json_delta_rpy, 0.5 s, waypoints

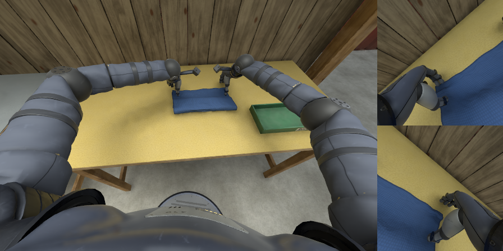R 739 -111 826, 0 0 -100, 98 20 0, 90, tips 15 -6 124, 21 99 125, 4 99 125, -12 100 122, -28 100 105. L 674 140 826, 0 0 -100, -98 -21 0, 34, tips 15 -22 124, 23 -72 125, 6 -71 125, -10 -40 66, -21 -39 59. Base. Camera 121 9 1315, 56 7 -83, 13 -99 0

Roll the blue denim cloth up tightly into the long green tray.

{"right": {"position": {"x": -16.1, "y": 13.2, "z": 60.2}, "rotation": {"roll": -2.3, "pitch": -0.8, "yaw": 0.0}, "thumb": {"thumb_x": 0.0, "thumb_y": -0.2, "thumb_z": 0.0}, "index": {"index_x": -0.1, "index_y": 0.1, "index_z": 0.0}, "middle": {"middle_x": -0.1, "middle_y": 0.0, "middle_z": -0.1}, "ring": {"ring_x": 0.4, "ring_y": -0.2, "ring_z": 0.1}, "little": {"little_x": 0.0, "little_y": -0.4, "little_z": 0.5}}, "left": {"position": {"x": -12.7, "y": 17.6, "z": 65.6}, "thumb": {"thumb_x": -0.2, "thumb_y": 0.4, "thumb_z": 0.0}, "index": {"index_x": 0.0, "index_y": 0.1, "index_z": 0.0}, "middle": {"middle_x": -0.2, "middle_y": -0.4, "middle_z": 0.0}, "ring": {"ring_x": 0.0, "ring_y": 0.0, "ring_z": 0.1}, "little": {"little_x": -0.1, "little_y": 0.0, "little_z": 0.3}}, "base": {"forward": 0.2, "left": 0.0, "turn_left": 0.0}}
